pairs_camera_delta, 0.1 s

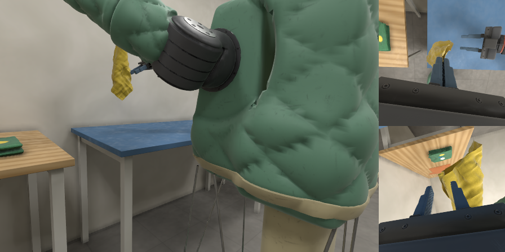R -294 -291 1143, -64 56 -53, 70 13 -71, 36. L -329 -475 1013, -19 92 35, 83 -4 56, 2. Base. Camera 1040, 4 -99 -14

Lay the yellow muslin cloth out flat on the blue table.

R: position x=-2 y=-3 z=-2 rotation rx=+0.0 ry=+0.1 rz=+0.2 | L: position x=+0 y=+1 z=+0 rotation rx=+0.0 ry=+0.0 rz=+0.0 grip=-1 | base forward=+0 left=+0 turn_left=+0.0
